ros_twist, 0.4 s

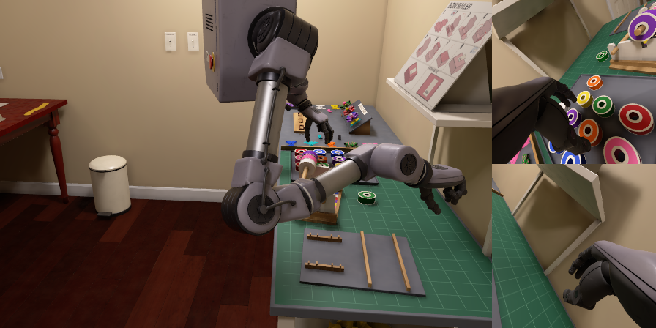R 410 -310 217, 42 0 -91, 88 25 41, 30, tips 15 24 124, 22 69 125, 5 69 126, -11 40 66, -27 38 59. L 420 481 112, 9 -9 -99, -65 75 -13, 73, tips 15 -2 124, 24 -90 125, 5 -90 126, -11 -40 66, -27 -38 59. Base. Camera -234 -1056 670, 20 90 -38, 98 -22 0

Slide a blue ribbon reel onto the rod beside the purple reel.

right_twist: {linear: {x: 0.000, y: 0.000, z: 0.000}, angular: {x: 0.00, y: 0.00, z: 0.00}}
right_gripper: {position: 0.030}
right_thumb: {thumb_x: 0.000, thumb_y: 0.000, thumb_z: 0.000}
right_index: {index_x: 0.000, index_y: 0.000, index_z: 0.000}
right_middle: {middle_x: 0.000, middle_y: 0.000, middle_z: 0.000}
right_ring: {ring_x: 0.000, ring_y: 0.000, ring_z: 0.000}
right_little: {little_x: 0.000, little_y: 0.000, little_z: 0.000}
left_twist: {linear: {x: 0.071, y: 0.131, z: -0.029}, angular: {x: 0.59, y: -0.39, z: -0.06}}
left_gripper: {position: 0.073}
left_thumb: {thumb_x: 0.000, thumb_y: 0.000, thumb_z: 0.000}
left_index: {index_x: 0.000, index_y: 0.000, index_z: 0.000}
left_middle: {middle_x: 0.000, middle_y: 0.000, middle_z: 0.000}
left_ring: {ring_x: 0.000, ring_y: 0.000, ring_z: 0.000}
left_little: {little_x: 0.000, little_y: 0.000, little_z: 0.000}
cmd_vel: {linear: {x: 0.000, y: 0.000}, angular: {z: 0.000}}
